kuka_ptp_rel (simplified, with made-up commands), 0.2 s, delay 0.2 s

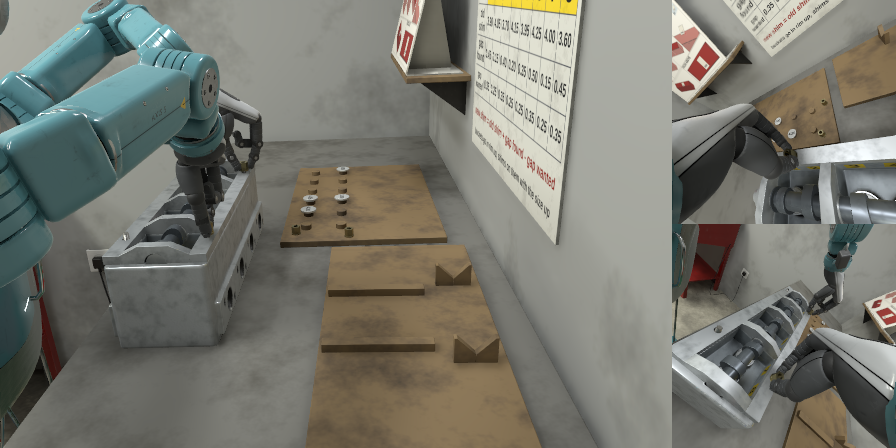R joints 117 39 -88 109 113 -62 -15, 456 -53 150, 0 -1 -100, 10 99 -1, 1, tips 15 35 124, 16 59 125, 7 44 68. L joints 147 49 -118 126 79 -82 96, 497 232 150, 0 0 -100, -92 -39 0, 2, tips 15 -34 124, 16 -59 125, 6 -44 69. Torso joints 204. Base. Camera 552 -779 430, 10 92 -38, 99 -12 -4

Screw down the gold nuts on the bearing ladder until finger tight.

R: PTP_REL {A1 5.55, A2 -3.11, A3 -3.64, A4 5.37, A5 -12.59, A6 -5.35, A7 31.93}
R: GRIP(0.0)
R: SET_middle({middle_x 0.0, middle_y 0.1, middle_z -1.4})
L: PTP_REL {A1 -2.58, A2 5.24, A3 2.01, A4 -3.55, A5 8.62, A6 8.68, A7 -27.89}
L: GRIP(0.0)
L: SET_thumb({thumb_x 0.5, thumb_y -1.0, thumb_z -0.9})
L: SET_middle({middle_x 0.0, middle_y -0.1, middle_z -1.9})
